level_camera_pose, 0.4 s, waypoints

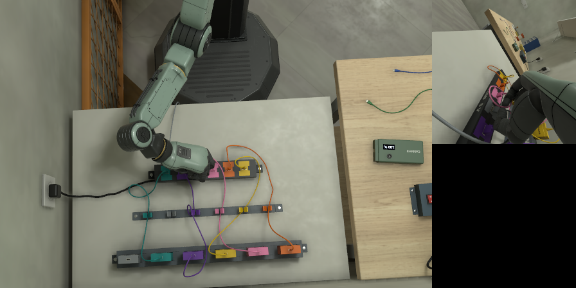R -49 1364 188, 12 92 -38, 99 -11 5, 0, tips 26 41 128, 25 64 131, 8 53 77, -14 51 68. Base. Camera 2269, 0 98 20, 100 0 0
R488841297512592462599489505000t500500500i500500500m500500500r500500500 B500500500

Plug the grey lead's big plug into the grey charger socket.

R489842296512592462599489506000t498515493i503485491
